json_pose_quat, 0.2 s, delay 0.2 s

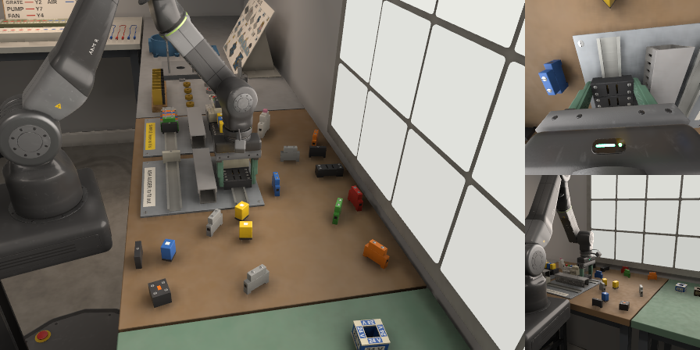R 495 -66 879, 0 0 -100, -97 23 0, 71. Base. Camera 135 -936 1494, 37 76 -54, 90 -43 3
{"arm": {"position": [0.495, -0.066, 0.879], "rotation": [0.000, -0.619, 0.786, 0.002], "gripper": 0.071}, "base": [0.000, 0.000, 0.000]}

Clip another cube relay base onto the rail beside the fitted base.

{"arm": {"position": [0.495, -0.067, 0.881], "rotation": [0.000, -0.619, 0.786, 0.003], "gripper": 0.081}}
